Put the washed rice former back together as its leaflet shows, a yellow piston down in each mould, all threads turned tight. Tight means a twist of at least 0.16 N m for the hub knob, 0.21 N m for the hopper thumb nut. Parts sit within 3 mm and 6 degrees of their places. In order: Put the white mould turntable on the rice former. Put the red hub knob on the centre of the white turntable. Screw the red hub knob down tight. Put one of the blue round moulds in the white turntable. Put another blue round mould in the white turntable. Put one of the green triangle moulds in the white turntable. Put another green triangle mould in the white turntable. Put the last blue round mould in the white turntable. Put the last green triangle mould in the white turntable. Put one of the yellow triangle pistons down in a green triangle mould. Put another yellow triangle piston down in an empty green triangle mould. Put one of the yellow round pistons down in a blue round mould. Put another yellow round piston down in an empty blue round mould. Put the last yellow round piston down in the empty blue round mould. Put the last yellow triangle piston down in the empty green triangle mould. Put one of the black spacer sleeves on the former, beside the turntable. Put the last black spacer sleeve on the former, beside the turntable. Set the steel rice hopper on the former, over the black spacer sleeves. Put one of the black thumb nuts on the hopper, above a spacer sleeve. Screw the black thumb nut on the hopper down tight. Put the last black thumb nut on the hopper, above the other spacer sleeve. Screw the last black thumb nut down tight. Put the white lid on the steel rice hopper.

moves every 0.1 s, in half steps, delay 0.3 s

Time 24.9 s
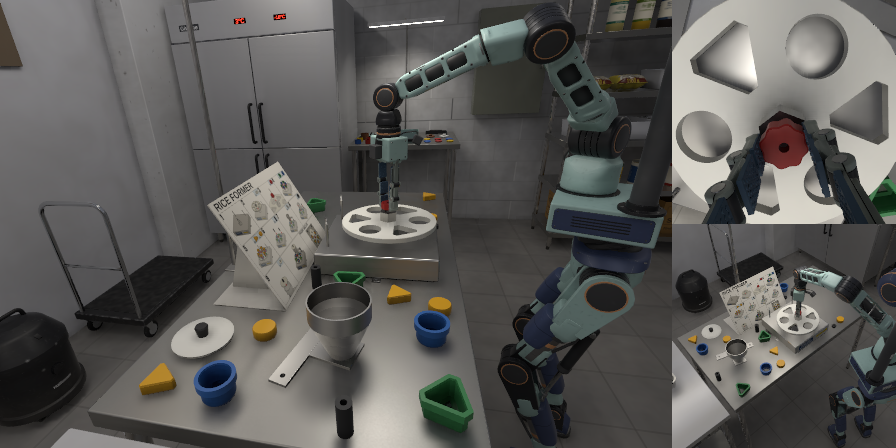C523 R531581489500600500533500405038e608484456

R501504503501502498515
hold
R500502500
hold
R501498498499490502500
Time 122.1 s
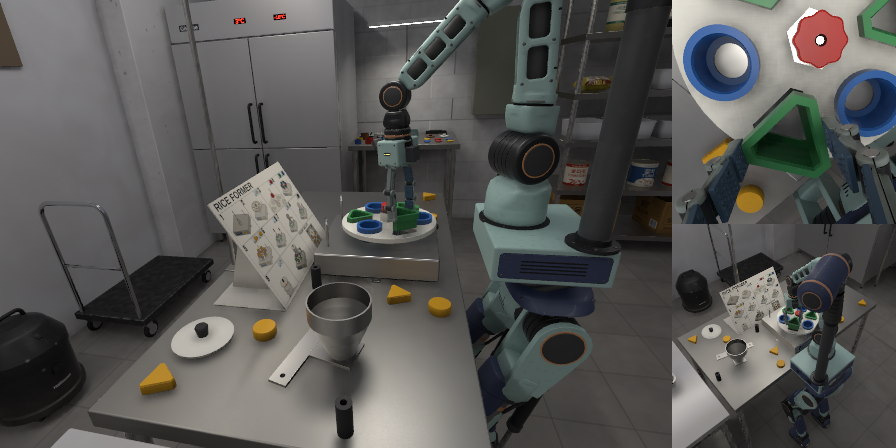C523 R536581467506600495570500572070e595454446

R500518500
R500520500
R502522501
R502522501
R500516500
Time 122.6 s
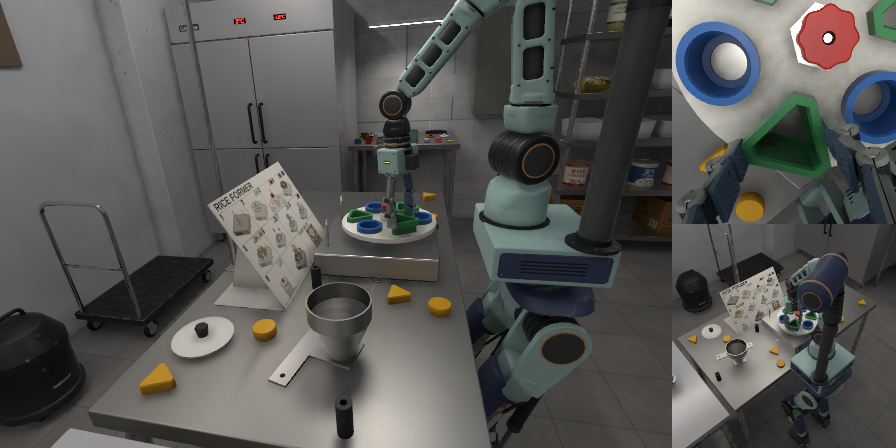C523 R536586466505600496570499572070e590454445

R500510500
hold
R498502499
hold
R500500500
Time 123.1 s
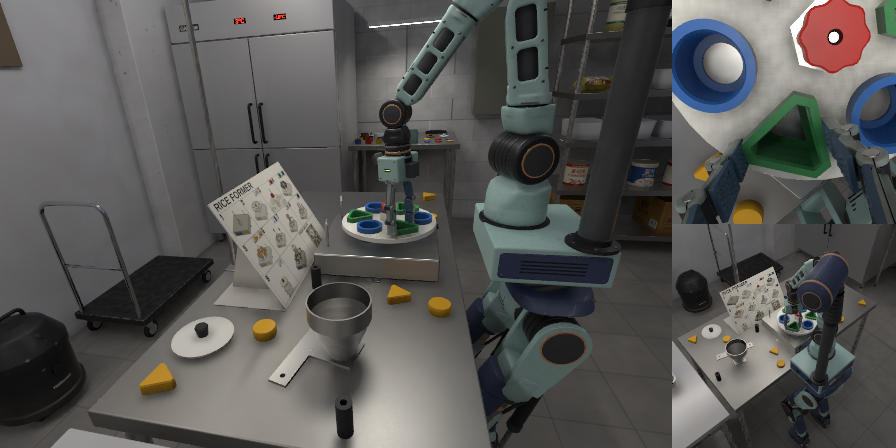C523 R536590467505600496570499572070e586454445

R500500500500500500512
hold
hold
hold
hold
hold
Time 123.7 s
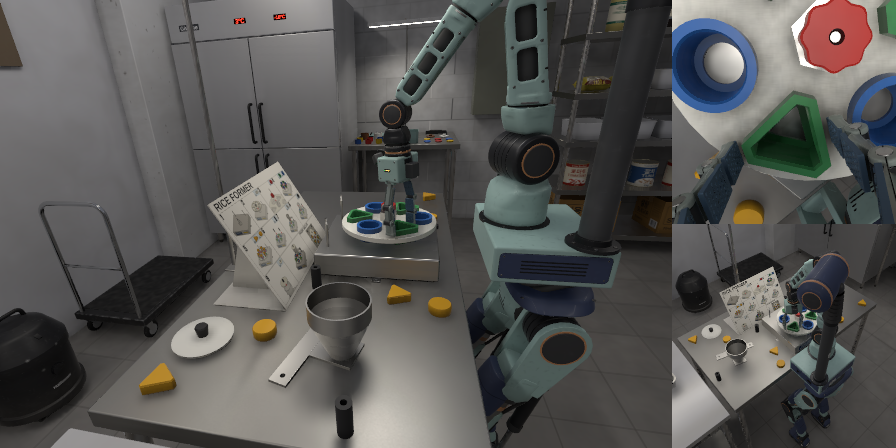C523 R536590466505600496570500572082e586454445

R500488500
R500474500
R497458491
R493454475500502500493
R485472451500506500500
R480494427498508499490
R476516412498510499500
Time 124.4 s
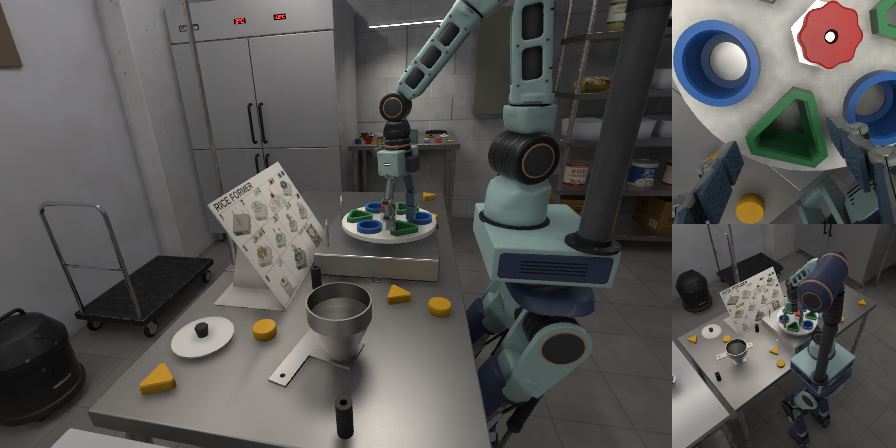C523 R535583465505600496570500572082e594454445

R475532410500510500500
R479552415500508500500
R481570426497508501500
R485580441497506501500
R489580453497506501500
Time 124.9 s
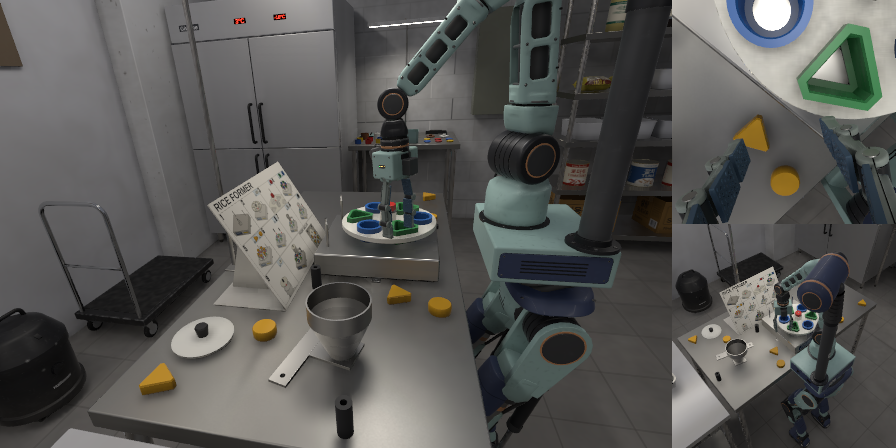C523 R529585444505600496575499566070e587454441

R492562465
R495542479e458516476
R498520492e480508486
R499506497499502502500
hold
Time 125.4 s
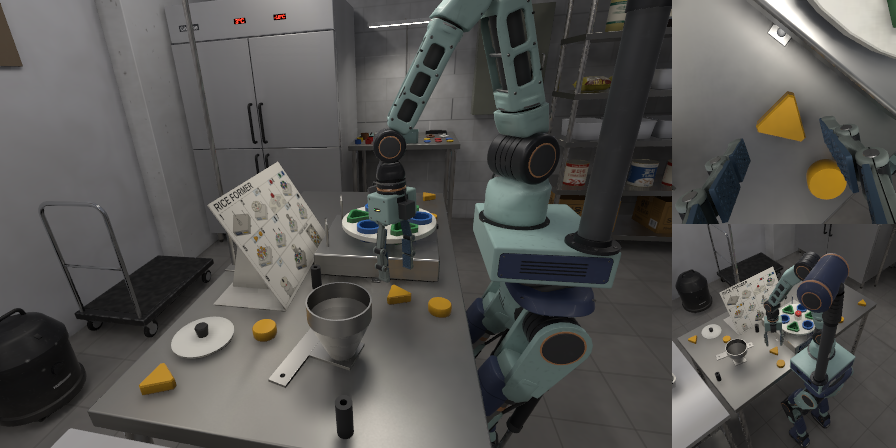C523 R526604430505600495578499562070e567459433

hold
R501512503500498500500
R501524503
R499536502500498500500
R499542502
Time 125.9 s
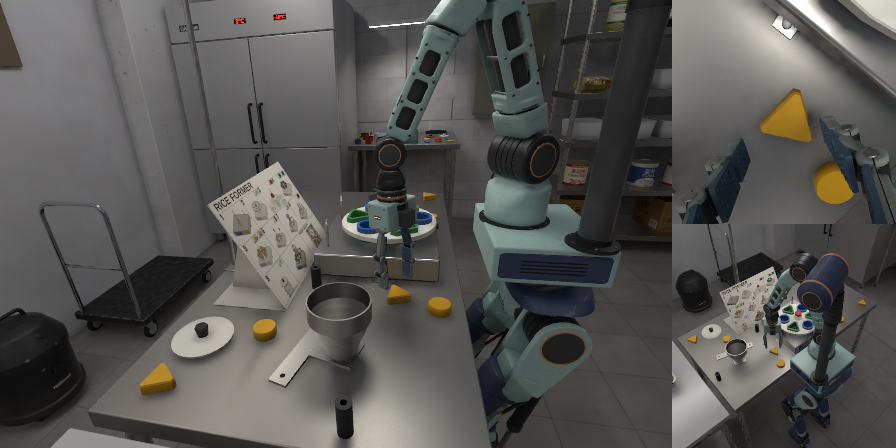C523 R526606429504600494579500562070e565460432

R499536502500498500500
R500522500
R500510500
hold
hold
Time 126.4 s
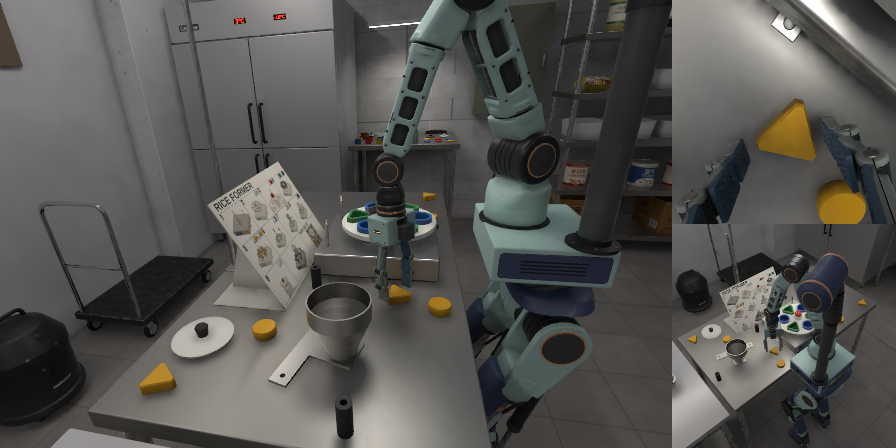C523 R526615430505600495578499563070e556465431

R500500500500500500460
R500500500500500500460
R500500500500500500460
R500500500500500500460
R500500500500500500490
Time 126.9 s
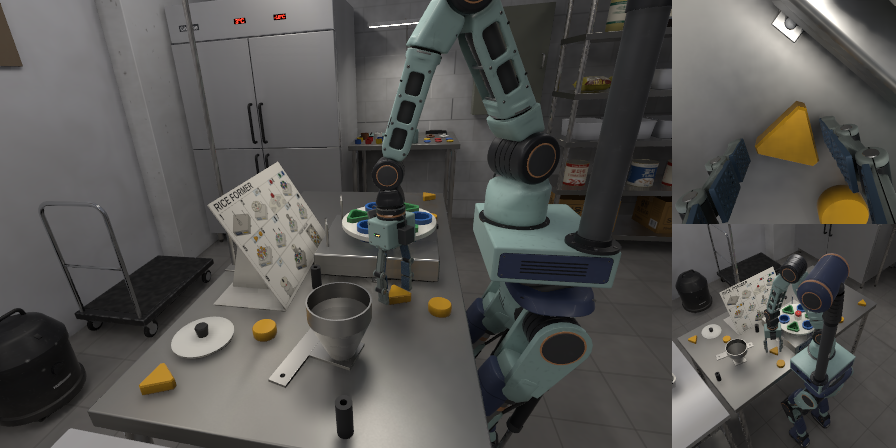C523 R526616430505600495578500563063e555465432

R500500500500500500490
R500500500500500500490
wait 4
R500488500
R501472503
R504450512
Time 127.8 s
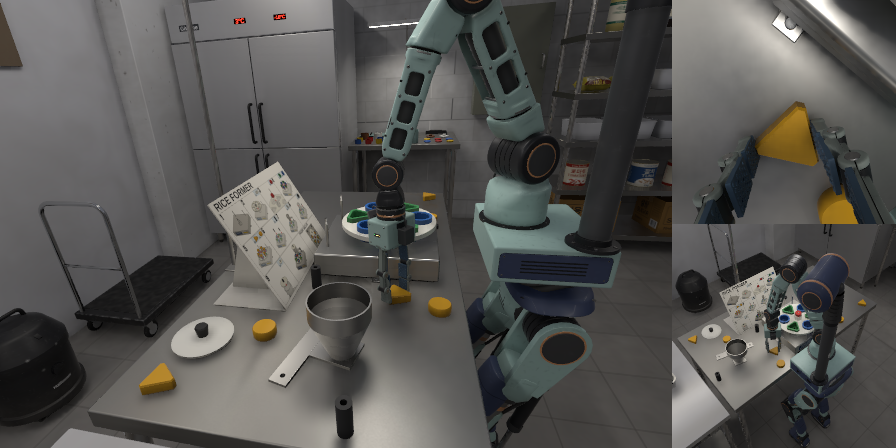C523 R526616430505600495578500563051e555465432

R507430522500498500500
R509418536500496500500
R511418547501496498500
R512416552501494498500
R514420556501494498500
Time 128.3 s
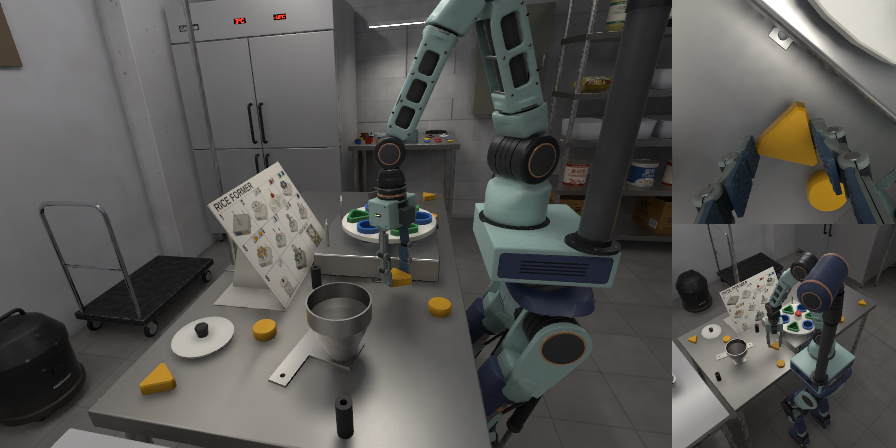C523 R527601435504600494577501564051e572457436

R516432567501494498500
R520450577501492498500
R522470584501492498500
R522488584503492499500
R516498565503494499500
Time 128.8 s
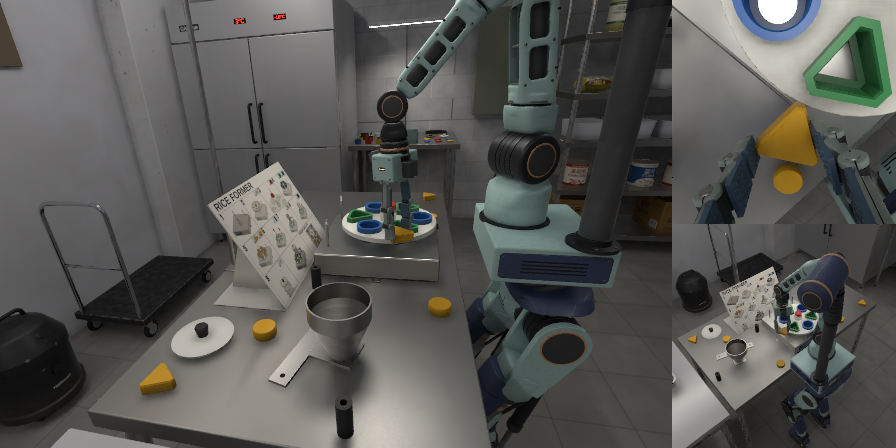C523 R532582452505600494573501569051e593454444

R511500544501496498500
R505500521
R501500506
hold
hold
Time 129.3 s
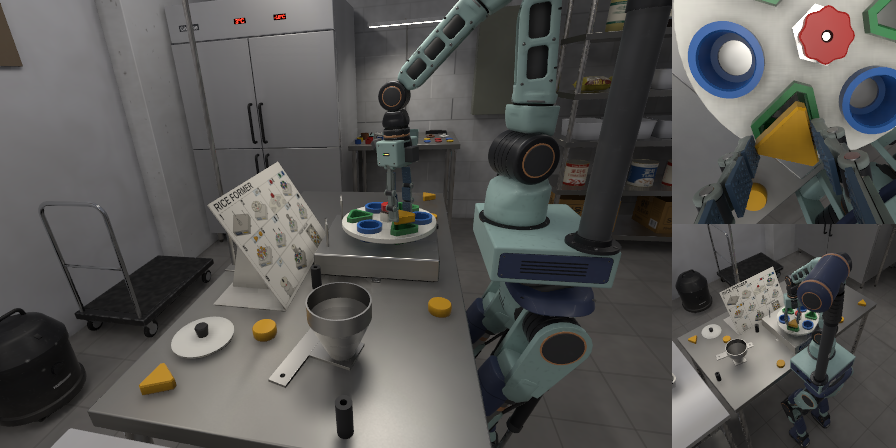C523 R536580467506600495570500572051e595454446

hold
R500506500
R502510501502500501500
R502514501
R500518500
R500520500
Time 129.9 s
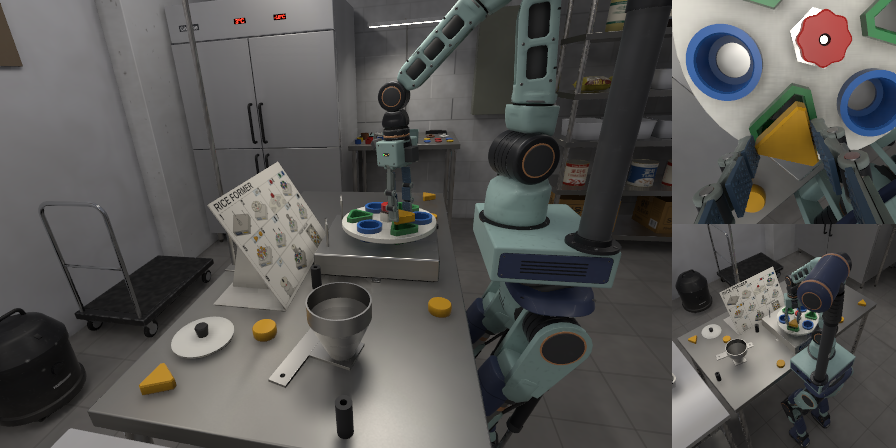C523 R536581467506600495570500572051e594454446

R499516502
R500512500
R500510500
R500506500
hold
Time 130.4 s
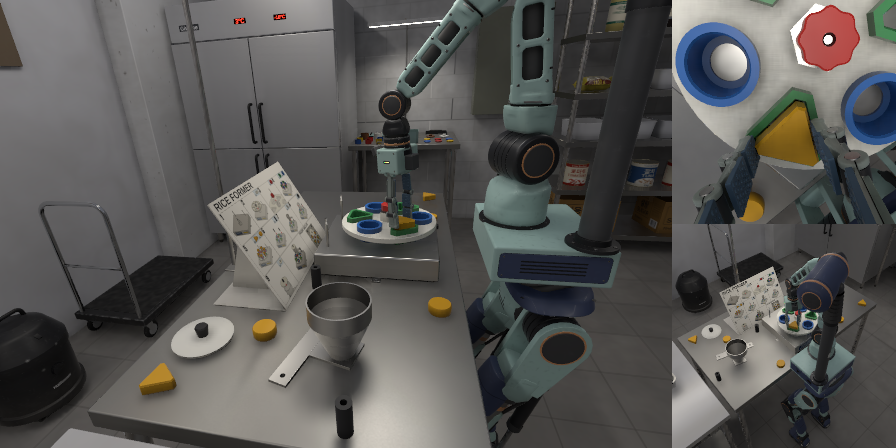C523 R536585467505600496570499572051e590454445

hold
hold
R500500500500500500517
hold
hold
hold
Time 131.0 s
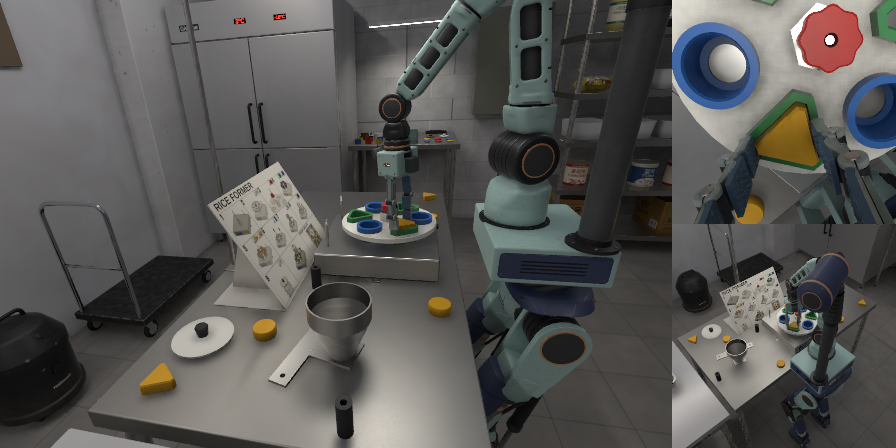C523 R536586467505600496570500572051e589454445

hold
hold
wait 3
R503500502503500502500
R505500503504500505500
R505500503504500508500
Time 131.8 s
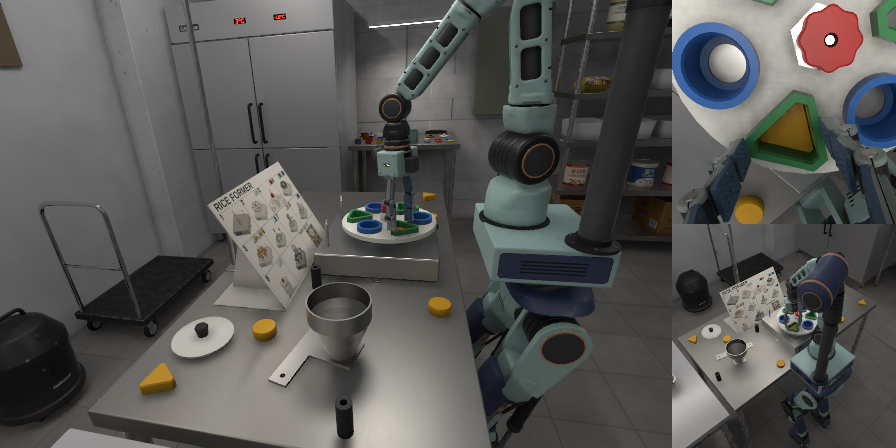C523 R536586467505600496570500572068e589454445

R504500505505500506500
R504500505505500503500
hold
hold
hold
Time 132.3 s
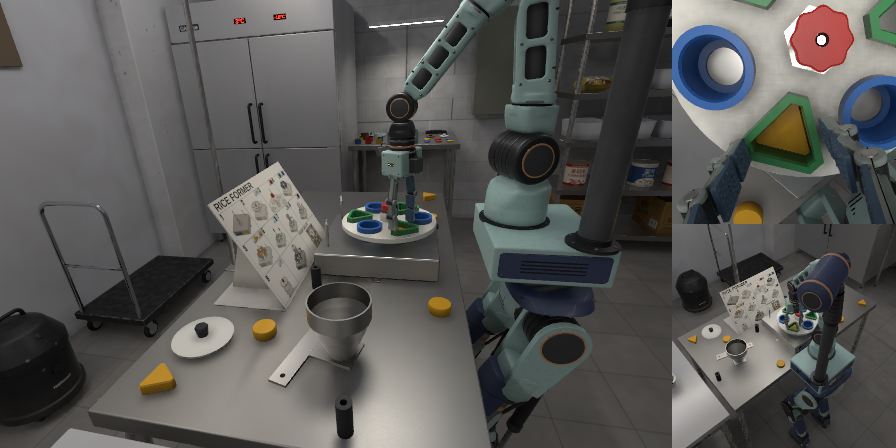C523 R537586468500600500569500572068e595454446

R500500500500500500460
R500500500500500500460
R500500500500500500460
R500500500500500500460
R500500500500500500460
R500500500500500500468
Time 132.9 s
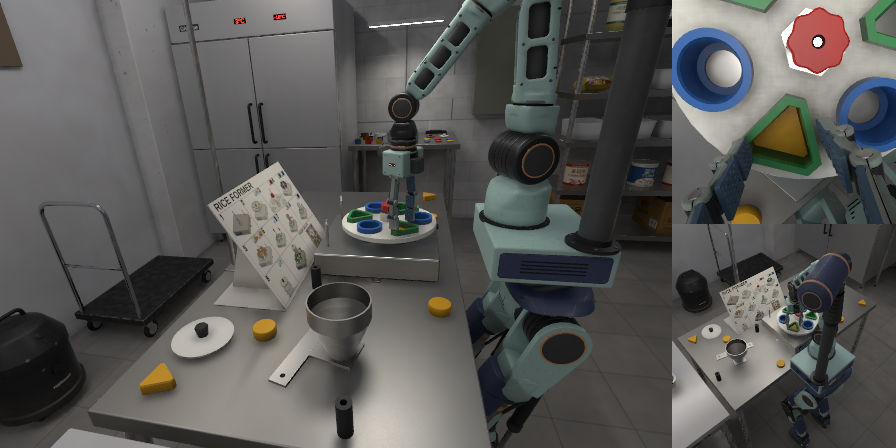C523 R537586468500600500570500572052e595454446

hold
hold
R500502500
R500506500
R500510500
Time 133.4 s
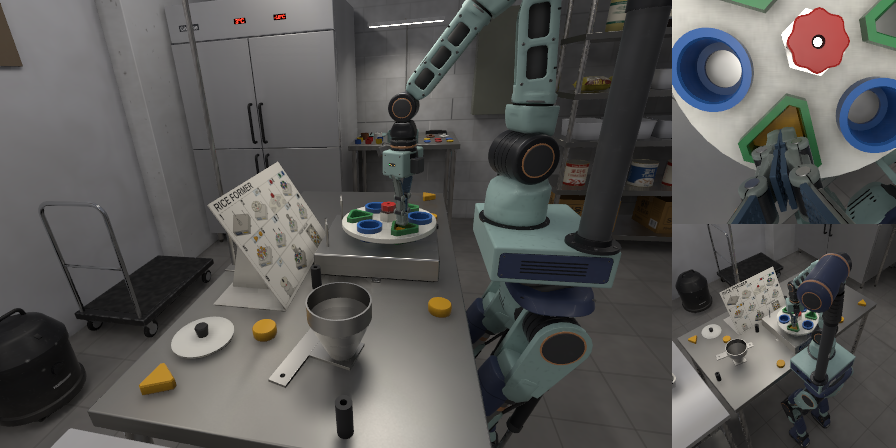C523 R537586468500600500570500572000e595454446

R500514500
R500516500
R500514500
R500512500
R500510500
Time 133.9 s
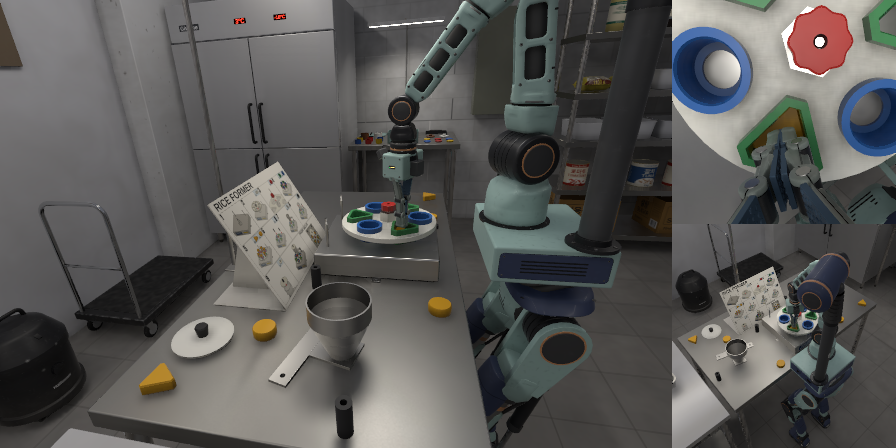C523 R537589468500600500570500572000e591454445

R500508500
hold
hold
R500490500
R500474500
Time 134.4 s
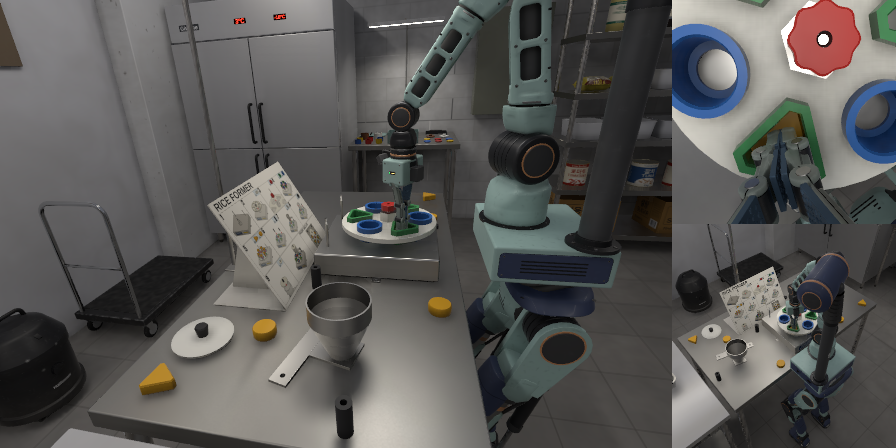C523 R537591468500600500570500572000e589454445

R498450499
R497436498500500500507
R482440487502496501500
R462456474502492501511
R439480458503488502500
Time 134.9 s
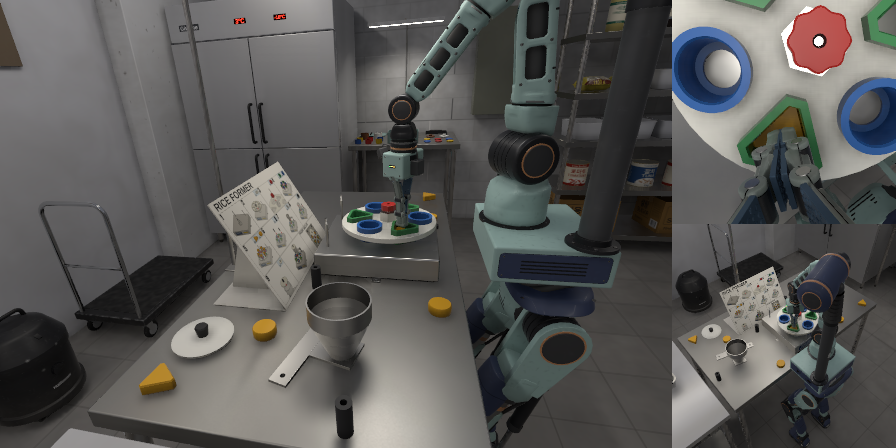C523 R537584468500600500570500572000e599454446

R423500446504484505509
R415510441504482508500
R413512440504480508510
R412512437504480508500
R411512438504482508510
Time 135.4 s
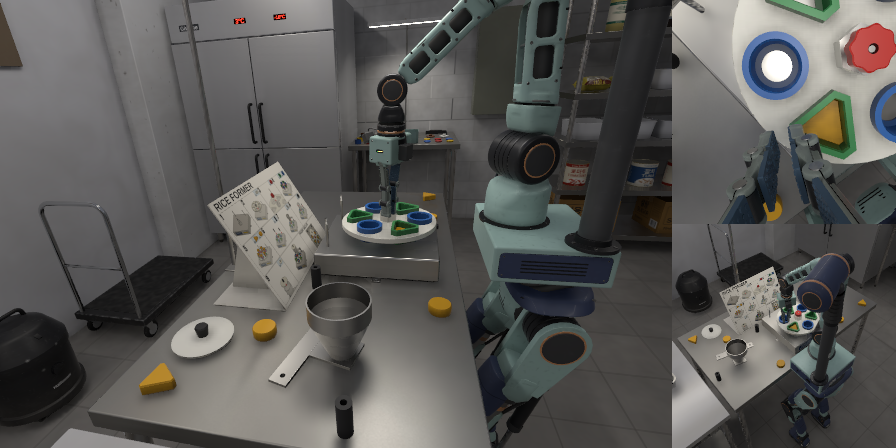C523 R522577458497600503562499579019e592454444

R411512438502482508500
R411512438502480508510
R411512438503480509500e440520463
R413512440503482509510
R411512438502480511500
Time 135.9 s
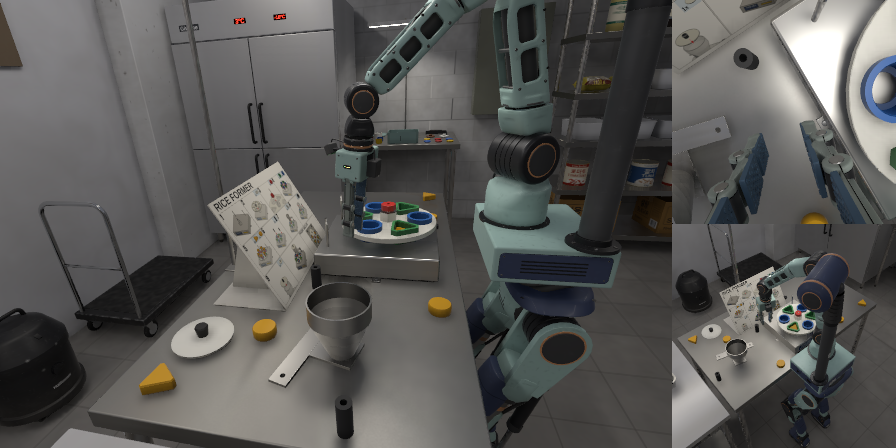C523 R498580441490599506547499588036e573457436

R412512441500480510510
R413516440500482510500
R411520438502482508507
R413524440503480509500
R415526441502480511500
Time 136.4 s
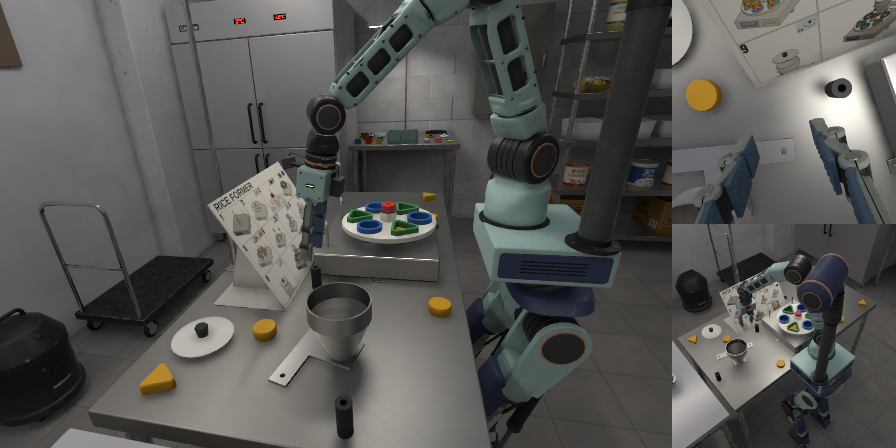C523 R474583424481598506530500595058e557465427

R413526442499482512500
R415528443499482509503
R413530442500482510500
R412528441500482510500
R413526440499482512500
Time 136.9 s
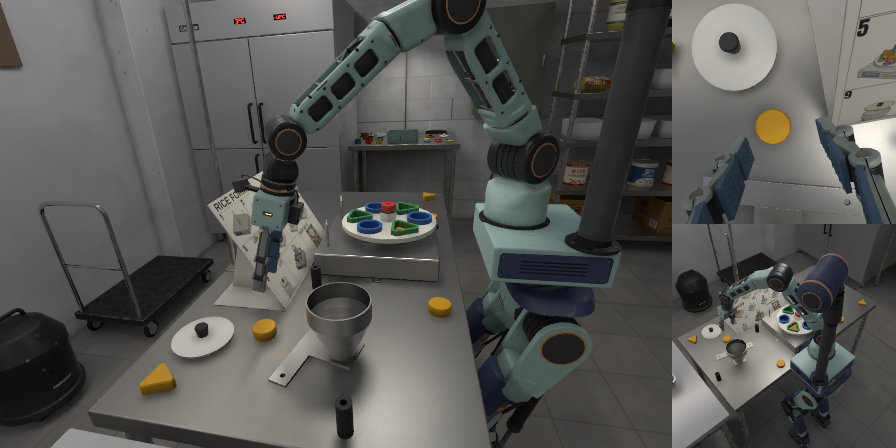C523 R448591406473596503511500599066e541477419

R413528442499482512500
R413528442498482510500
R413528442499480509503
R419530449499482509500
R429528455499486509500
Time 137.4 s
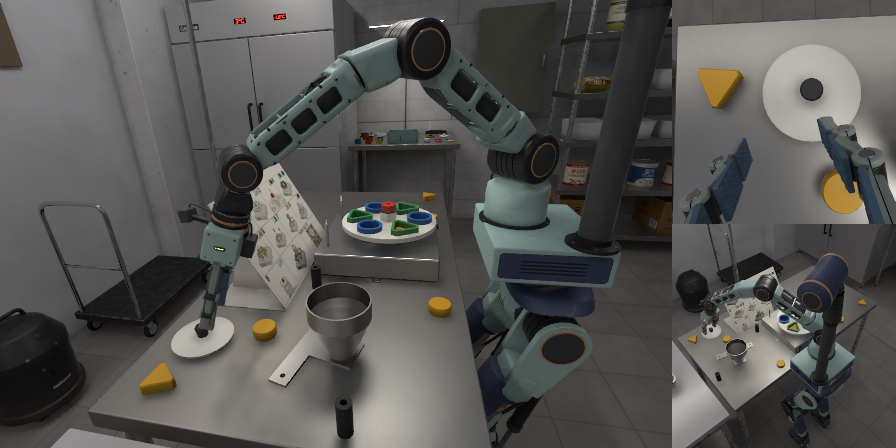C523 R427598391466594499496500600066e526497414

R450524470497490508500
R470518484498494506500
R486508495
hold
hold
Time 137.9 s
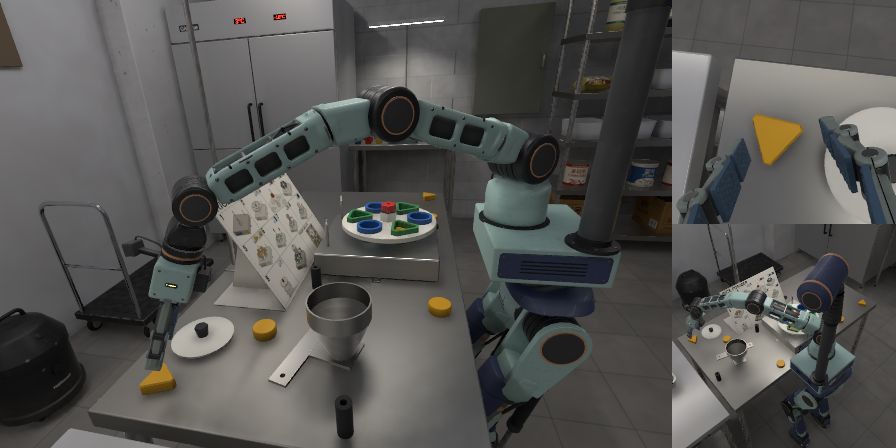C523 R410606379461592493483500599069e517517411

hold
R501510498500498500500
R502522497
R504536498500498500500
R504542498
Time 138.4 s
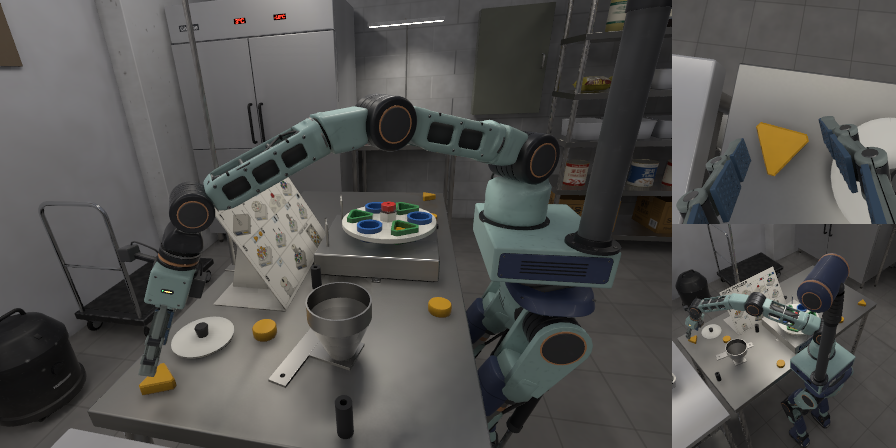C523 R409606378460591493482500598069e516518411

R504536498
R501524498
R500510500
hold
R500500500500500500460
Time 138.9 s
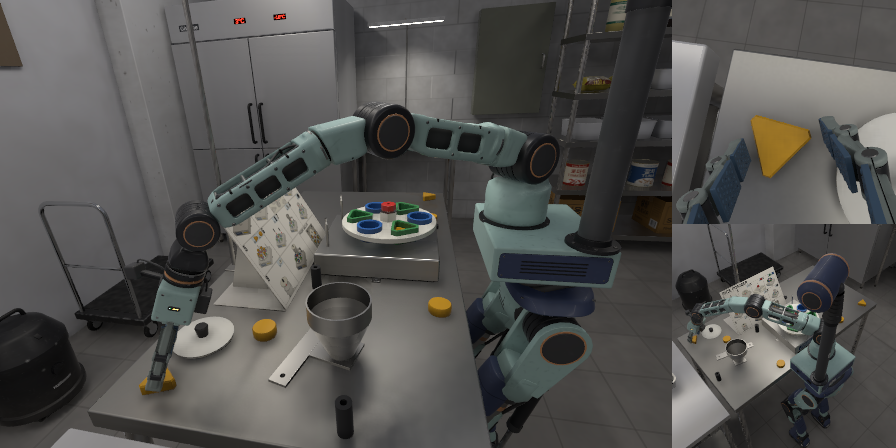C523 R410616378460591492481500598069e516522411

R500500500500500500460
R500500500500500500460
R500500500500500500460
R500500500500500500490
R500500500500500500490
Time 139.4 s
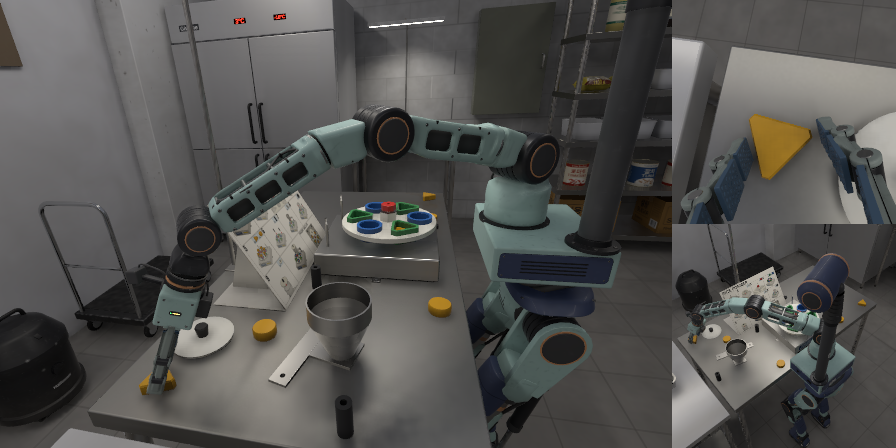C523 R410617378460591492481500598053e516522411

R500500500500500500490
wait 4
R500488500
R506472502
R521456508500498500500
R540446516
R564448530
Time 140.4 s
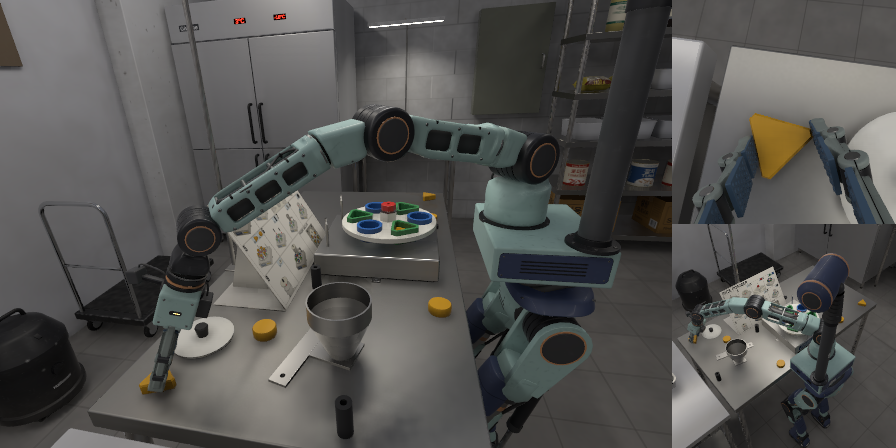C523 R410615378460591492481500598051e516520411

R582456540
R588464552
R585470559501498498500
R583472567
R579472572
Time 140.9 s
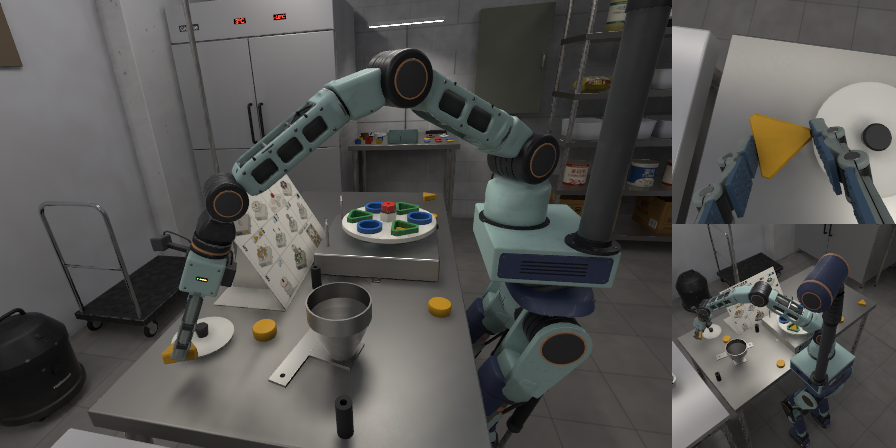C523 R425602385459591492480500598051e528492416

R571472576501498496500
R568472581
R564472583499498497500
R562470587
R559470590501498498500
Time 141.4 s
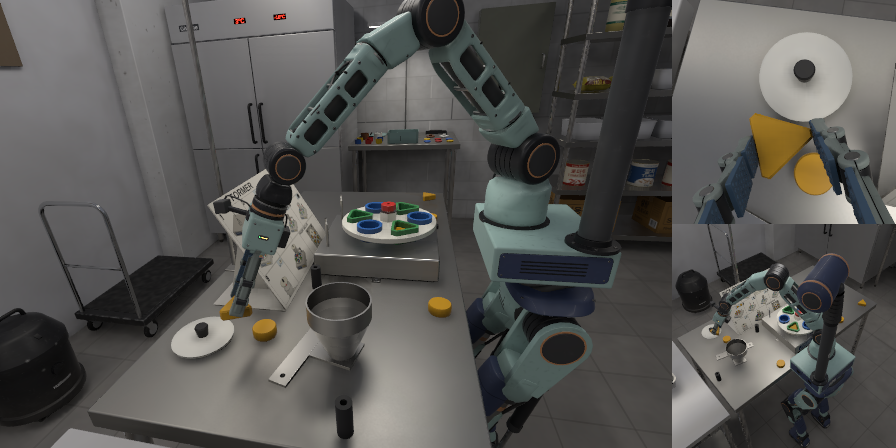C523 R446594404459591491478500598051e542473429

R557472590
R555472589
R557472590501498498500
R557472590
R557474590
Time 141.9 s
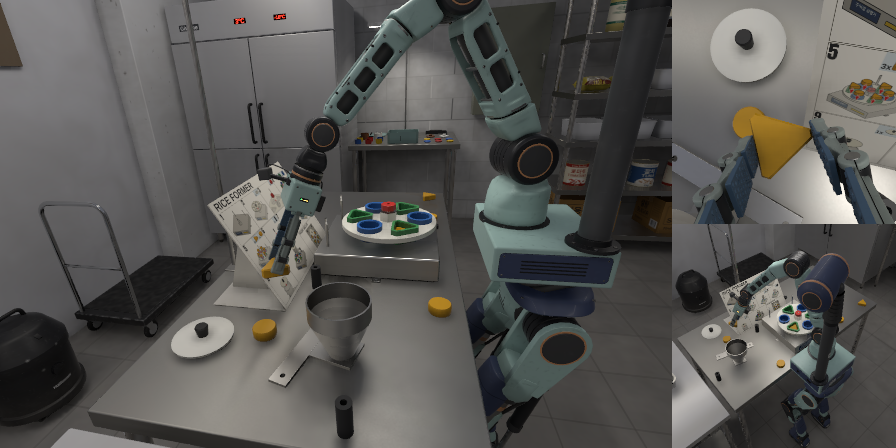C523 R463586428460591491477500597051e558463445

R557474590
R558472589501498498500
R559474587
R559478590500498500500
R560486588
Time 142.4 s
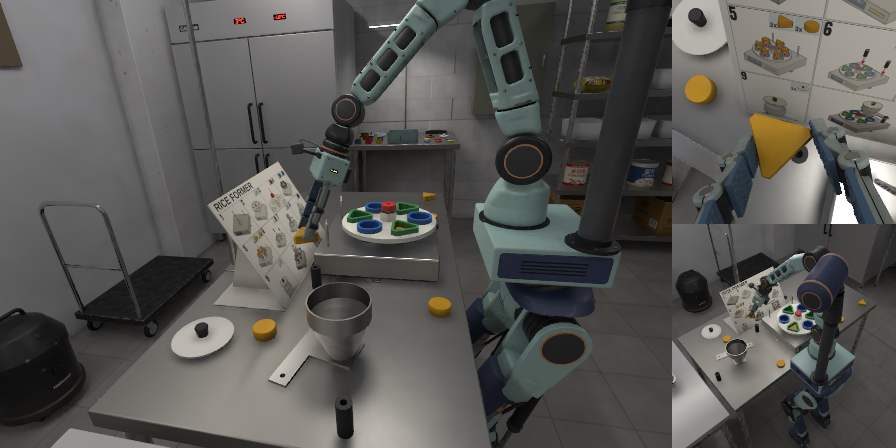C523 R479578453460591490476500597051e575457452

R563496588501498498500
R564508586
R564518586501498498500
R562524579
R557524572
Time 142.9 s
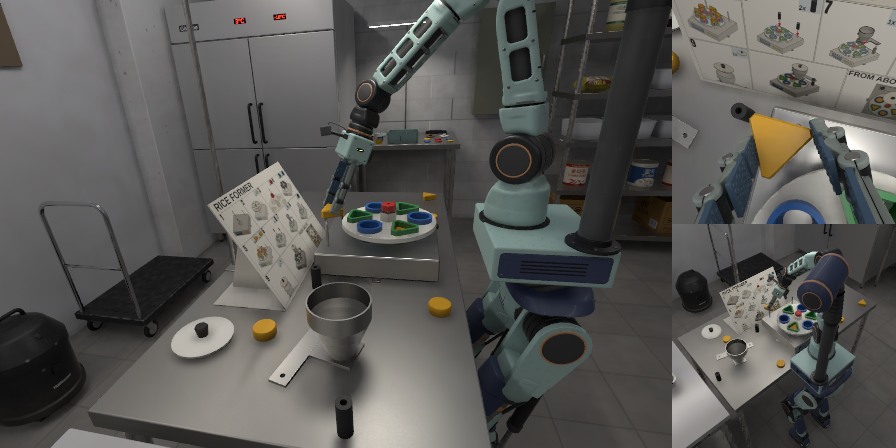C523 R496574476460591489474500597051e585455453

R544520555
R529512535
R513506516501498498500
R504502505
hold
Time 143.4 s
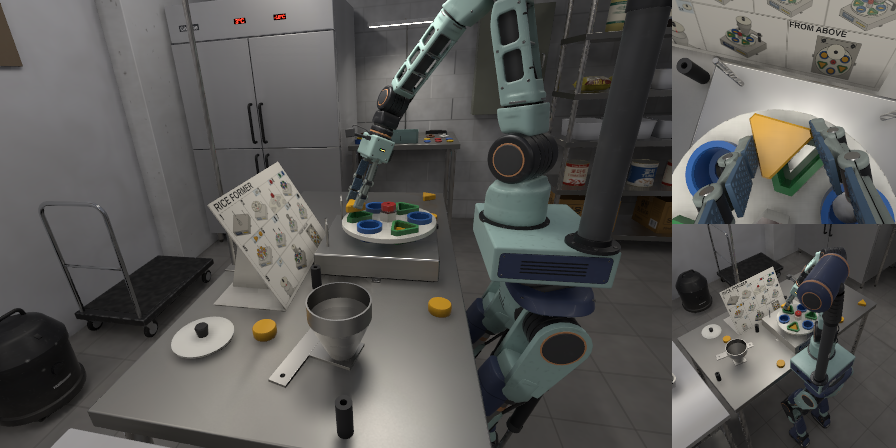C523 R510580495460591489473500596051e585456459

hold
R500504500
R502508501499500502500
R502514501
R502516501
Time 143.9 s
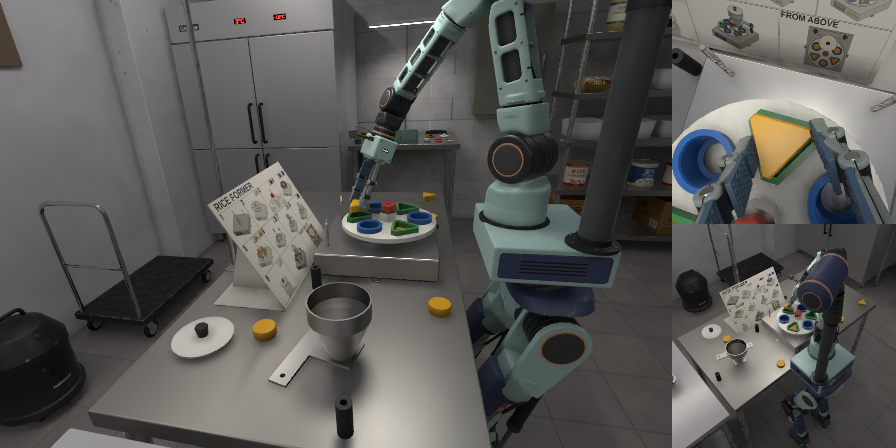C523 R511581496461591489473500596051e585456459

R501516498
R501514498
R500512500
R500508500
R500504500
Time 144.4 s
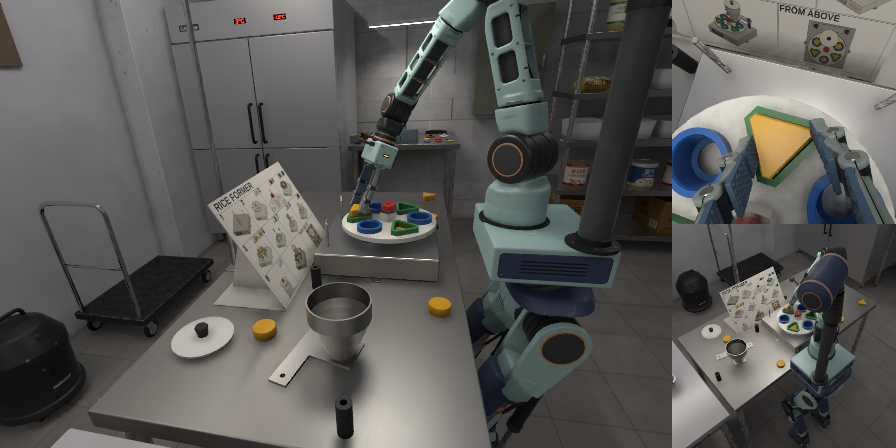C523 R512585497460591489473500596051e583457462

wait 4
R501502498
hold
hold
R500502500498500499517
hold
hold
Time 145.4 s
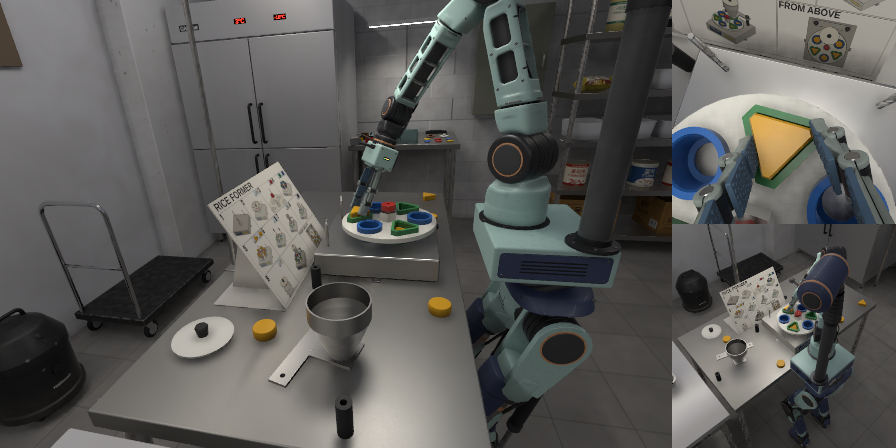C523 R512586497460591489473500596051e583457463

R500502500500500500500
hold
hold
hold
hold
R500488500
